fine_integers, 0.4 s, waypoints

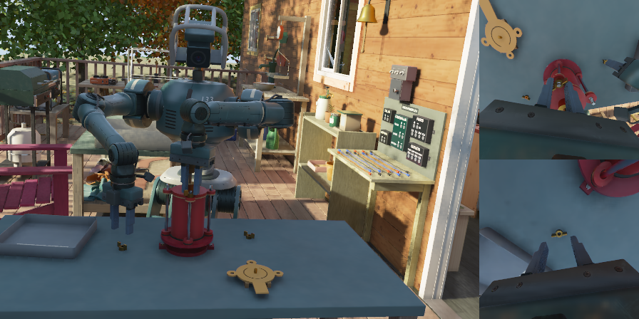R 569 -60 68, 0 0 -100, 39 92 0, 45. L 559 127 199, 0 0 -100, -16 -99 0, 23. Base. Camera 1737 419 587, -96 -14 -24, -16 98 7
56936,-5954,6809,-6270,-30772,-26,4468,55949,12684,19893,31286,-2549,-35,2286,0,0,0

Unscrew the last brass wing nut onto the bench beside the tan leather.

56913,-5944,6975,-6150,-30774,-48,4468,55951,12722,20046,31020,4725,-10,2171,-10,4,0
